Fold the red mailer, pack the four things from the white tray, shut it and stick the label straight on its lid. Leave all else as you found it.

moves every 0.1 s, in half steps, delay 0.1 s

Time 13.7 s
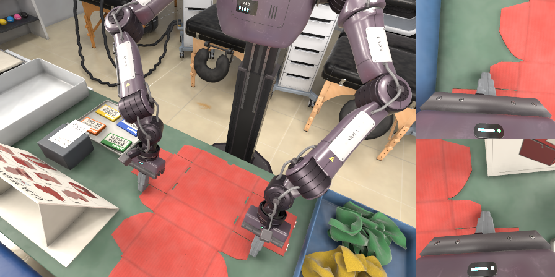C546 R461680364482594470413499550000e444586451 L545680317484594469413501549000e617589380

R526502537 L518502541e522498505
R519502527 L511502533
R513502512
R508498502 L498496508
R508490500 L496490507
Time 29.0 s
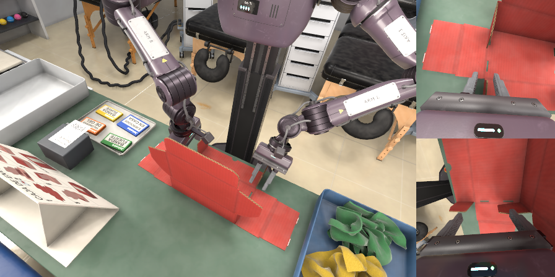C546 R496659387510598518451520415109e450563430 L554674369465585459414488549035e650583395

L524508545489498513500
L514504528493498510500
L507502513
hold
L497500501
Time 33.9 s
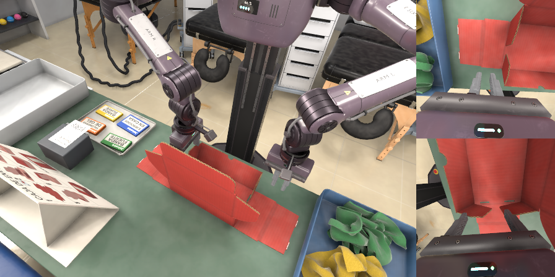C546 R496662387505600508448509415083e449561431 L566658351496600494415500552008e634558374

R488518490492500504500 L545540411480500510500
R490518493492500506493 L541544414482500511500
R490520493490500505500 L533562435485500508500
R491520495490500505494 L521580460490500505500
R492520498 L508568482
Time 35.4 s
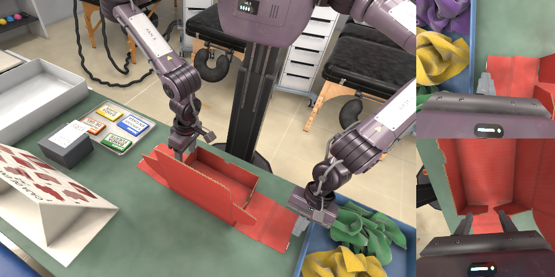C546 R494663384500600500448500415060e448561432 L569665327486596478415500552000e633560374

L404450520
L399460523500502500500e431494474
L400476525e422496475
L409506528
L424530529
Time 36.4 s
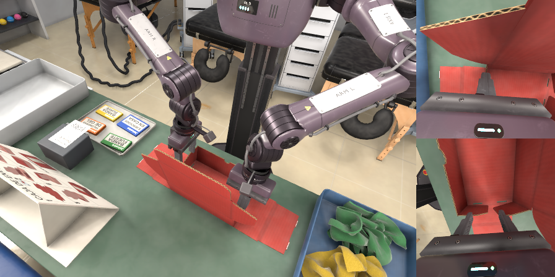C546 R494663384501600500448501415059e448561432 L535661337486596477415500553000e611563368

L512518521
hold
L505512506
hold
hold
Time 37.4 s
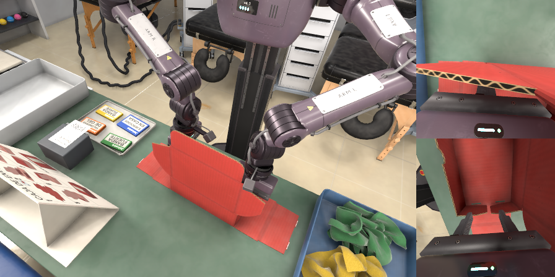C546 R494663383499600498448497415060e448561432 L537663341486597478415500553000e613564369

R496512501
R497516503
R496516501501500503500
R497516503504500499500
R498518506505500497500
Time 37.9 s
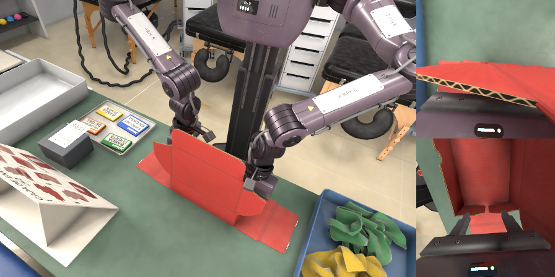C546 R493663382499600498448497415072e448561432 L537663341486596478415500553000e613564369

R498518506503498499500
hold
R498516506499500502500
hold
R500514508
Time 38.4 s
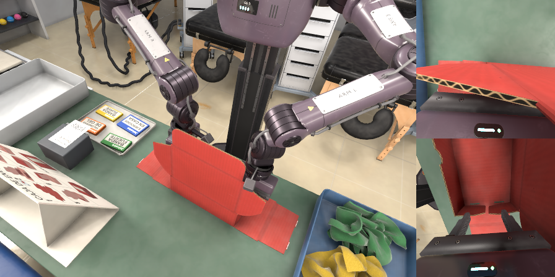C546 R493663382501600500448501415072e449561431 L537663341486596478415500553000e614564369

hold
hold
L499498497
L502484492
L527464487
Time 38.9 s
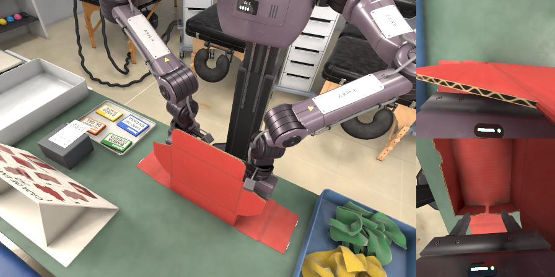C546 R493663382501600501448501415072e448561431 L537662341486597478415500553000e614564368

L559454485e553468506
L583472476e563474513
L592498468e564484518
L588522467
L586536466
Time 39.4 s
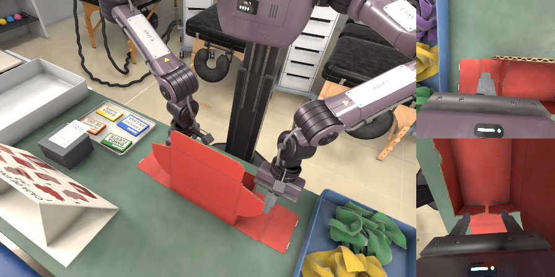C546 R493663382500600500448500415072e448561432 L556657334486597478415500553000e631558372

L585546470
L580552473
L557568480
L533580487e478530495
L514564496e477526495
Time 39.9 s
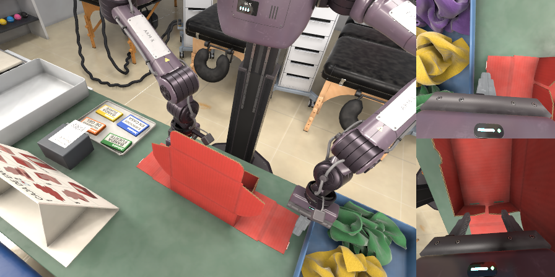C546 R493663382500600500448500415072e448561432 L576673326486597478415500553000e636564376

L502536501e482522497
L499514504e489512496
hold
hold
L499502502
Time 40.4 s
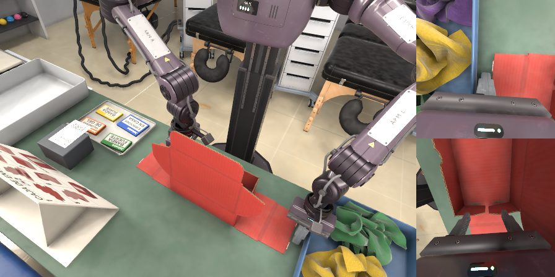C546 R493663382501600500448500415072e448561431 L577680325486597478415500553000e634566376

R500516508499500502506 L497502503
L491502508
L485500514500498500500
L485492514
R500518508500500500500 L489480509
L489468507
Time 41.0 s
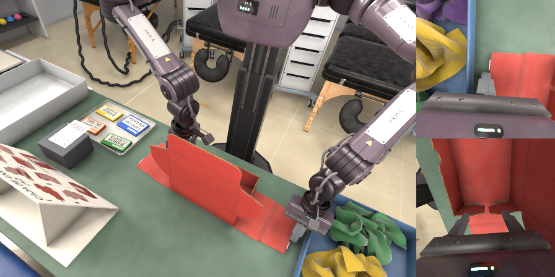C546 R493663382500600500448500415077e448561431 L575678327487597477415500552000e635565376

L484460510
R500516506 L476456516
R501514504 L469454520
R501514503 L459460525
R501512503 L454466527e485486489
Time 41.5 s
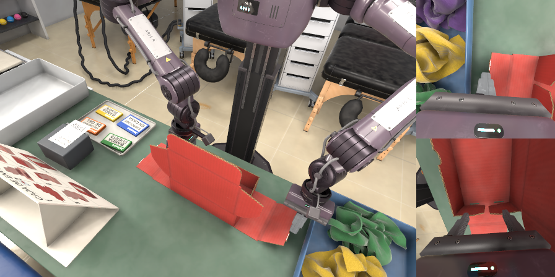C546 R493663382500600500448500415078e449561431 L571667330487597477414501552000e637561376

L448474532e477490486
L453486529e480500490
L497504503503500503500
L542516473506500508500
L559536464507500513500
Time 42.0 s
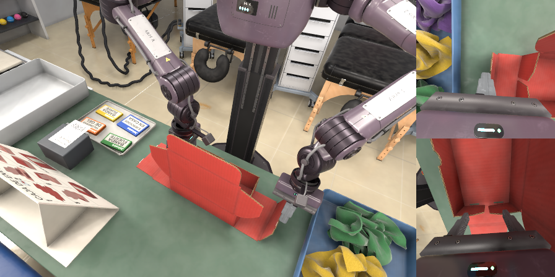C546 R493663382500600500448500415078e449561431 L568665331485597480415497552000e637560376

L553554471508500515500
L525558487510500516500
L497546503509500518500
L482518511510500520500
L479488512512500521500
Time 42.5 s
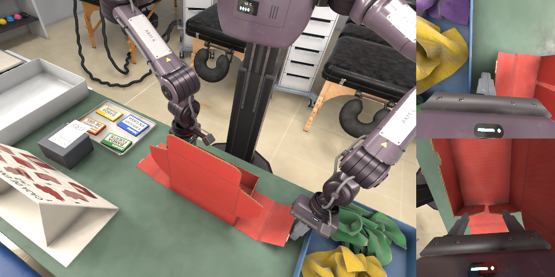C546 R493663382500600500448500415078e449561431 L573677328469594489417479551000e638566378

L476472516513500525500
L473470519512498529500
L471470520510498528500e514496509
L466470521508498528500
L466466523505496525500
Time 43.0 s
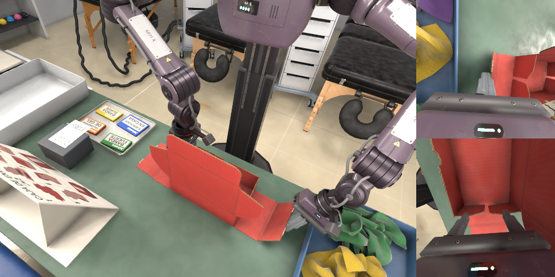C546 R493663382500600500448500415078e449561431 L566670332446584498425453546000e643565381

L463460524502494520520
L458456527501496517500
L456458528500496513540
L456466528496496507500
L458476527491496501540
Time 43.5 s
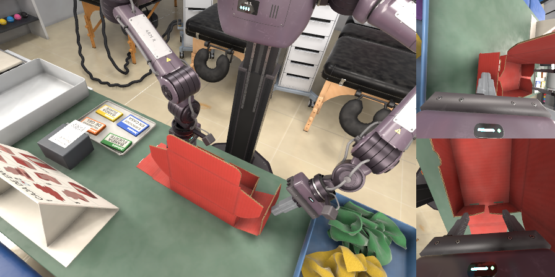C546 R493663382500600500448500415078e449561431 L556659339435576494430443543007e649564385

L456484528490496499540
L455492530490496497535
L453502529490496497500
L455514530489496496500e477516486
L455528530490496497494e471522485
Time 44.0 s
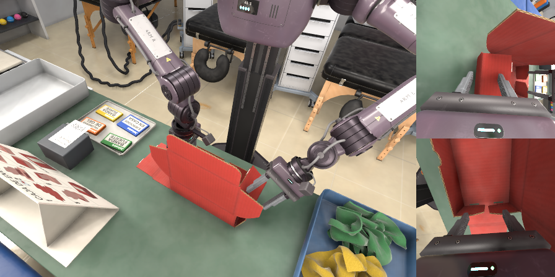C546 R493663382500600500448500415078e449561431 L543658347437576484427449545056e647567384

L456538528490496497500e466526483
L473534519490498491500e469522486
L492522506488500484485
L499514502488500479500
L494516505488500479493
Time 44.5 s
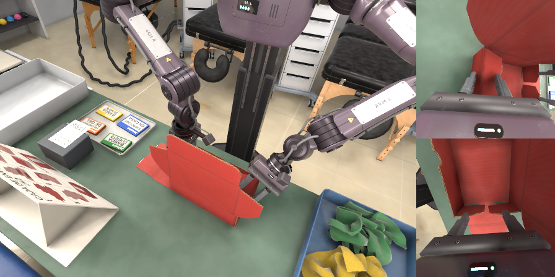C546 R493663382500600500448500415078e449561431 L538665350446580474421462548042e640571381

L497526503486500477500
L496532505487502475493
L499530504490502478500
L499524504491502481490
L501520503491502482490
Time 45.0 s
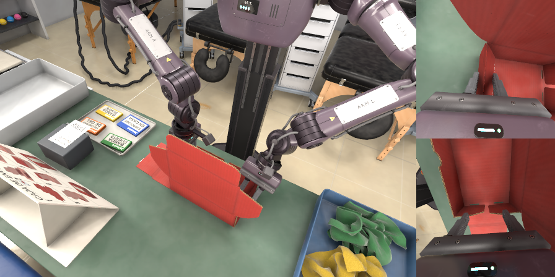C546 R494663382500600500448500415077e449561431 L539671349464585463415486551023e632574378

L499518502493502483490e468508488
L506520500491500481490e464508487
L507518498490500480491e466510489
L507516498493500487492
L504512499501500496494
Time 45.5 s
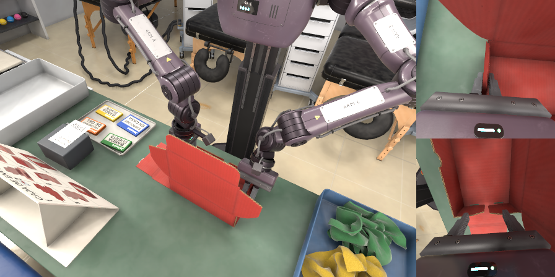C546 R494663382500600500448500415077e449561431 L540672348476586455415503552011e626575375

L504512501501500498494
L504510501499498497495
L504510501499498496500
hold
hold
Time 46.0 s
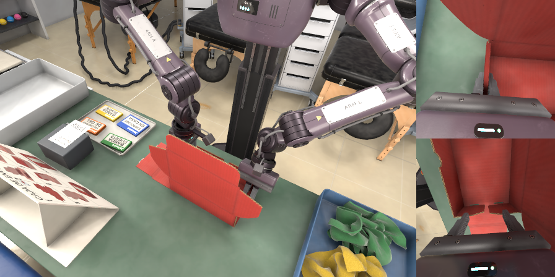C546 R494663382500600500448500415077e449561431 L540672348474586456415501553008e627575375

hold
hold
L502522501501498498507
L504532501502498501500
L504540501502498501500
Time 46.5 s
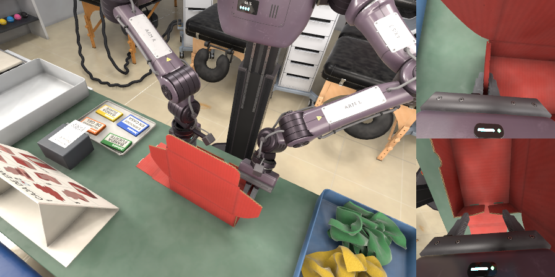C546 R494663382500600499448499415077e449561431 L540673348474586456415500552009e627575376

L504546501
L506552502505500497507
L504550501
L503536499
L503532499
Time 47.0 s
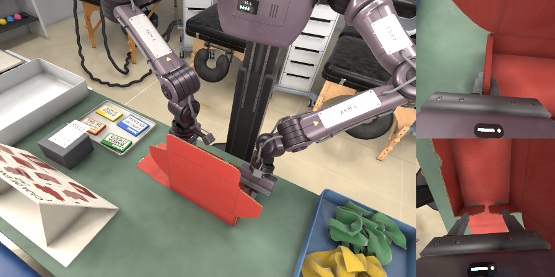C546 R494663382500600499448500415078e449561431 L541678349474587458415500552009e626577376

hold
hold
hold
R494484519494512500487 L501518496495500503490
R489460534488528498465 L501508496e500498500
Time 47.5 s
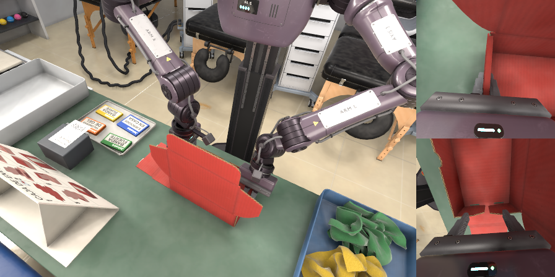C546 R493661384500600498444499417078e447561433 L541678349475588459415500552009e626577376

R478462535480540496500 L501504496
R467480532475550494460 L501504496495500503500
R461494530475554494460e447502576
R459498529475554494460e458502573
R458502527479556493469
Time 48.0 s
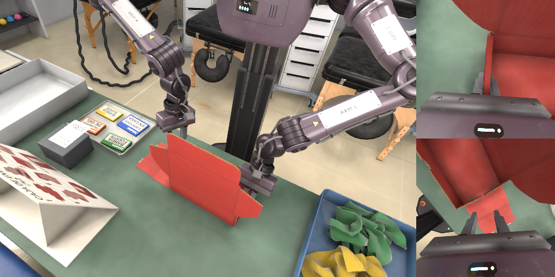C546 R485656391500598478416488448031e434560448 L541678349475587459415500553009e626576376

R455506524483556493476
R448514519490558493500
R445522516494558492500
R443528514499558491500
R441530513501560490500e497508518
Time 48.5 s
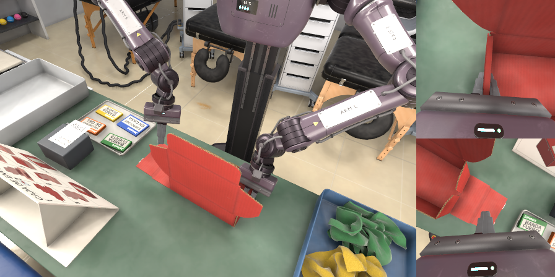C546 R470661397490595471401492507000e428563466 L541678349475587459415500552009e626576376

R441530513504560489500e495506515
R443536514504556489500e498510512
R457560512502544492500
R470576509501528496500
R487564507501514498500
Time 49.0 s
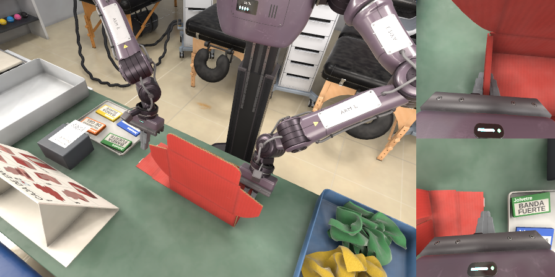C546 R456675400487597478414499551000e428568468 L541678349475588459415500552009e626576376

R497536503
R502514501
hold
hold
R507500498
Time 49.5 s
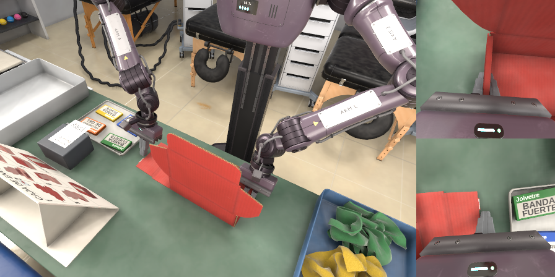C546 R456680400486597478415500553000e429571468 L541678349475587459415500552009e626576376

R509498497
R509490497
R504480499
R507470498
R512462495e498486493
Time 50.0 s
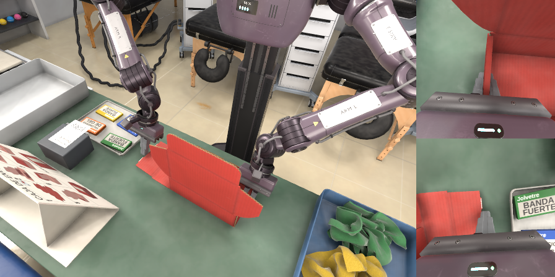C546 R457676400486597479415499552000e429570468 L541678349475588459415500552009e626576376

R519456487e497484489
R528456484e502488482
R538460478e503492476 L501506498
R545466476e510498468
R550474474e514502461
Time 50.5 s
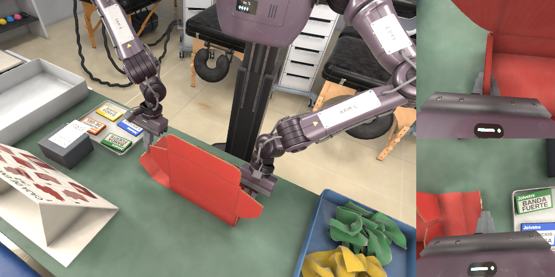C546 R463665396486597479415499553000e429566463 L541678348475588459415501552009e626576376

R545484476
R504502499497500495500
R460522527494500492500
R440544538492500487500
R447558534490498484500
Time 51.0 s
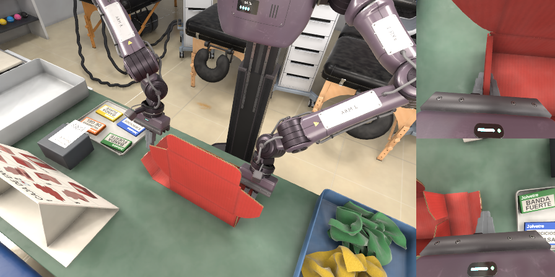C546 R462666397490597476415504553000e429566465 L541678348475588459415500552009e626576376

R474558517490498484500
R501548503490500484500
R518518491487500481500e498502512
R523490488486500479500
R525474487482502476500
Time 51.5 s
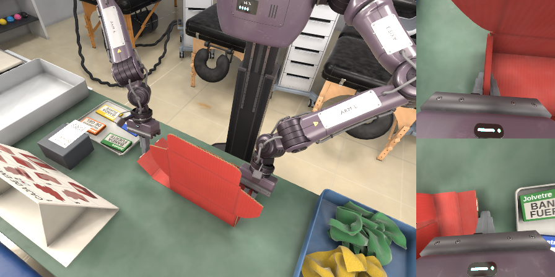C546 R459676398508593465417526550000e426568478 L541678349475588459415500553009e626576376

R527470487481502475500
R532468485480502477500
R533470481479502481500
R536466480482504484500
R538460478483504486520
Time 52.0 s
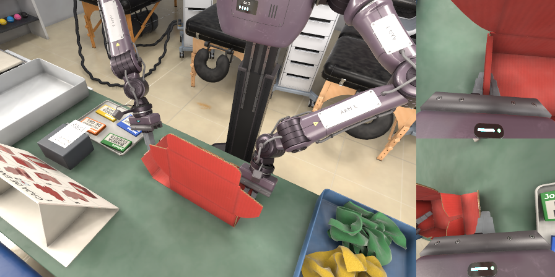C546 R467668393524582448426550545000e426567486 L541678349475588459415500553009e626576376

R541456475486504491500
R545458476489506496540
R546464475491506501500
R543476476494504505540
R543486476495504509540
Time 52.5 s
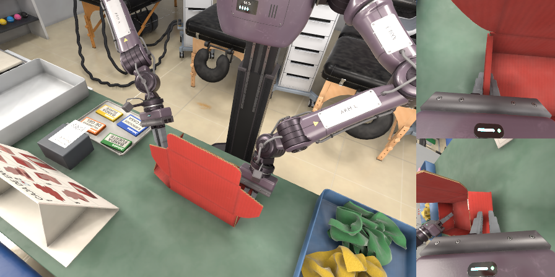C546 R479657387523576439430556543027e426568485 L541678349475588459415500553009e626576376

R546494475498504512529e509518452
R548502473498504512500e512520443
R546512473498504512495
R548528475497504510500
R545538476497504510500
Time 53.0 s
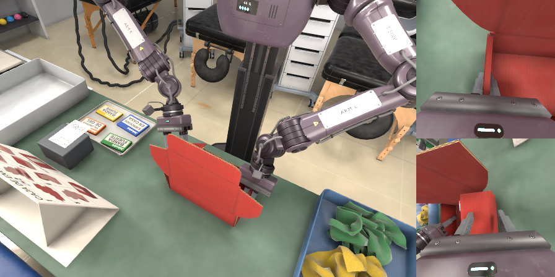C546 R491659379512576436426550545057e430575471 L541678349475588459415500553009e626576376

R527534487504502514504
R509522499509500518490
R501516503512500521491
R499518502514500521489
R499526502516500524500e526514456
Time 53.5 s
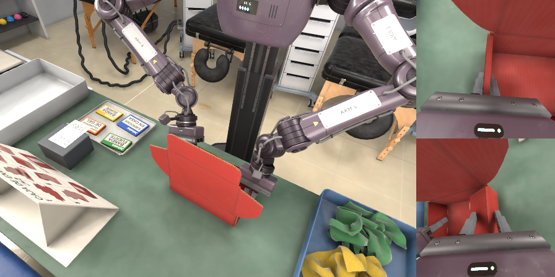C546 R494666377499581442420534549037e435581461 L541678349475588459415500552009e626576376

R499532502516500524493e531518453
R497528503514500521500
R497522503513500519490
R495516503511500518482
R496516505512500516490
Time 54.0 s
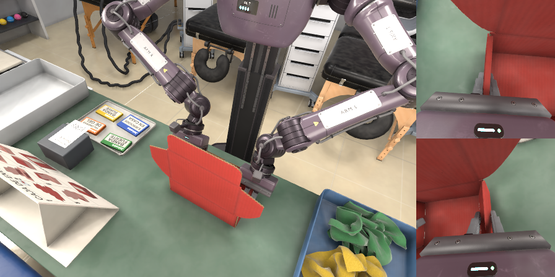C546 R493671378481586452415510552018e443585452 L541678348475588459415500552009e626576376

R494518506513500519491
R491520508513500519492
R489516509509500511493
R489508507503500503493
R491506508
